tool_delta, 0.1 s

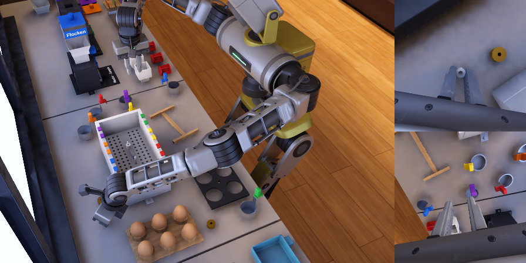R -222 848 1137, -3 100 6, -91 0 -41, 26. L -278 1041 660, -35 93 13, 35 0 94, 15. Base. Camera 1070, 0 71 70, 100 0 0

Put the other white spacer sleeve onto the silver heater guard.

R500500500 L514501465500500500485 B500500500
